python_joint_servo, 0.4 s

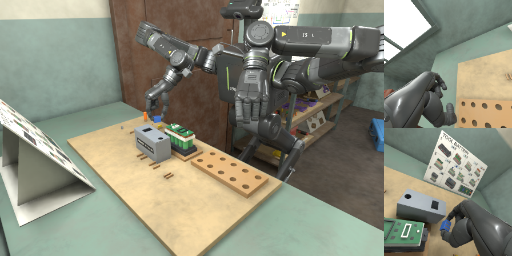R joints 129 29 -110 121 69 -84 115, 490 -90 119, 9 5 -99, 93 -36 6, 11, tips 15 29 124, 15 65 125, 7 45 63, -10 43 56, -22 42 51. L joints 147 56 -116 117 82 -89 86, 484 285 209, 0 0 -100, -86 -50 1, 21, tips 16 -22 106, 17 -72 107, 6 -44 74, -10 -40 66, -21 -39 60. Torso joints 177. Base. Camera 952 608 468, -61 -67 -43, -74 68 -1
right.servo_j([2.248, 0.511, -1.918, 2.107, 1.208, -1.461, 2.005])
right.gripper.move(0.011)
right.move_thumb(0.015, 0.029, 0.124)
right.move_index(0.015, 0.065, 0.125)
right.move_middle(0.007, 0.045, 0.063)
right.move_ring(-0.010, 0.043, 0.056)
right.move_little(-0.022, 0.042, 0.051)
left.servo_j([2.571, 0.975, -2.031, 2.046, 1.431, -1.552, 1.497])
left.gripper.move(0.021)
left.move_thumb(0.016, -0.022, 0.106)
left.move_index(0.017, -0.072, 0.107)
left.move_middle(0.006, -0.044, 0.074)
left.move_ring(-0.010, -0.040, 0.066)
left.move_little(-0.021, -0.039, 0.060)
torso.move(0.177)
base.move(0.000, 0.000, 0.000)

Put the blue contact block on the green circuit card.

right.servo_j([2.242, 0.388, -1.820, 2.091, 1.147, -1.341, 1.948])
right.gripper.move(0.000)
right.move_thumb(0.015, 0.040, 0.121)
right.move_index(0.016, 0.054, 0.122)
right.move_little(-0.021, 0.041, 0.051)
left.move_index(0.016, -0.072, 0.107)
left.move_little(-0.021, -0.039, 0.059)
